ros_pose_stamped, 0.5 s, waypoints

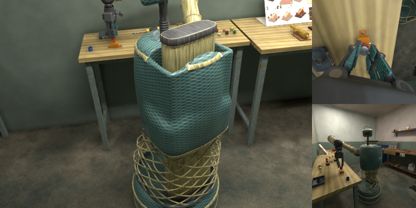R 671 -22 946, 0 1 -100, -62 78 0, 24. Base. Camera -1001 741 1631, 69 -44 -57, -57 -82 -6
pose: {position: {x: 0.6712, y: -0.0224, z: 0.9456}, orientation: {x: -0.330, y: 0.944, z: 0.003, w: 0.001}}
gripper: {position: 0.0240}
base: {forward: 0.0000, left: 0.0000, turn_left: 0.000}

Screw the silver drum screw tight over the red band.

pose: {position: {x: 0.6715, y: -0.0232, z: 0.9453}, orientation: {x: 0.217, y: 0.976, z: 0.003, w: 0.002}}
gripper: {position: 0.0150}
